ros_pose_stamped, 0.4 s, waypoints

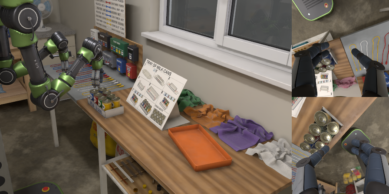R 468 -83 1011, 0 0 -100, -70 -71 0, 55, tips 0 -37 145, 12 35 146, -12 36 146. L 399 215 994, 8 0 -100, 43 90 3, 56, tips 0 38 145, 12 -36 146, -12 -36 146. Base. Camera -198 -1521 1638, 51 75 -41, 83 -56 1
right_pose: {position: {x: 0.4679, y: -0.0826, z: 1.0115}, orientation: {x: 0.925, y: -0.380, z: 0.000, w: 0.000}}
right_gripper: {position: 0.0553}
right_thumb: {thumb_x: 0.0000, thumb_y: -0.0369, thumb_z: 0.1450}
right_index: {index_x: 0.0115, index_y: 0.0354, index_z: 0.1461}
right_middle: {middle_x: -0.0115, middle_y: 0.0357, middle_z: 0.1463}
left_pose: {position: {x: 0.3988, y: 0.2148, z: 0.9937}, orientation: {x: 0.223, y: 0.974, z: 0.008, w: 0.038}}
left_gripper: {position: 0.0564}
left_thumb: {thumb_x: 0.0000, thumb_y: 0.0376, thumb_z: 0.1452}
left_index: {index_x: 0.0115, index_y: -0.0358, index_z: 0.1461}
left_middle: {middle_x: -0.0115, middle_y: -0.0362, middle_z: 0.1464}
base: {forward: 0.0000, left: 0.0000, turn_left: 0.000}

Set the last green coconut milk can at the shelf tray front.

finished: true
